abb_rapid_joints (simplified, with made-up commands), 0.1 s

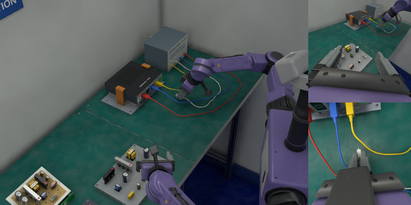R joints -41 91 -128 122 46 97 -159, 487 -409 890, 43 -13 -89, -30 -95 0, 11. L joints 144 57 43 116 1 -31 116, 509 79 1020, 32 -87 -39, -95 -30 -11, 94. Torso joints 597. Base. Camera 293 967 2084, 17 -73 -67, -98 -21 -2
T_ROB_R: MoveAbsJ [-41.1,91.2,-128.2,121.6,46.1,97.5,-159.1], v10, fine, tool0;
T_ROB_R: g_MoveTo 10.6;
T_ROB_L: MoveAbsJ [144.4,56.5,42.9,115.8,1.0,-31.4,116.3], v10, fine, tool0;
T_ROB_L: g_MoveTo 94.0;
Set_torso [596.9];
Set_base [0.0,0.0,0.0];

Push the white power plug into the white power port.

T_ROB_R: MoveAbsJ [-38.7,99.5,-125.3,118.0,50.4,101.8,-157.4], v400, fine, tool0;
T_ROB_R: g_MoveTo 0.0;
T_ROB_L: MoveAbsJ [144.2,56.5,42.9,115.6,1.0,-31.5,116.2], v10, fine, tool0;
Set_base [0.2,0.0,0.0];
